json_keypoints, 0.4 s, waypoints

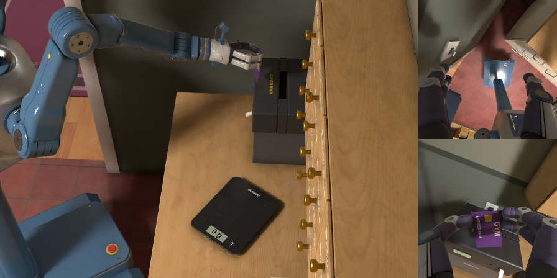R 730 -312 1216, 88 -42 -22, -33 -88 34, 46, tips 0 -33 130, 12 31 131, -12 31 131. L 547 226 1237, 0 0 -100, 0 -100 0, 126, tips 0 75 145, 12 -74 147, -12 -74 147. Camera -24 -1407 2454, 30 56 -77, 87 -50 -3
{"right": {"points": [624.6, -261.6, 1242.5, 741.2, -282.9, 1204.4, 719.1, -341.0, 1226.9], "thumb": [0.0, -32.6, 130.4], "index": [11.5, 30.7, 130.7], "middle": [-11.5, 30.6, 130.7]}, "left": {"points": [546.7, 226.1, 1356.6, 546.5, 153.0, 1236.7, 546.6, 299.1, 1236.6], "thumb": [0.0, 75.2, 145.4], "index": [11.5, -74.1, 146.5], "middle": [-11.5, -74.1, 146.5]}}

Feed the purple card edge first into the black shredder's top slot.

{"right": {"points": [675.2, -287.9, 1226.2, 787.4, -333.5, 1206.5, 759.5, -376.2, 1213.0], "thumb": [0.0, -26.2, 128.4], "index": [11.5, 25.5, 128.6], "middle": [-11.5, 25.5, 128.6]}, "left": {"points": [547.3, 224.8, 1356.7, 547.2, 151.7, 1236.7, 547.2, 297.8, 1236.7]}}
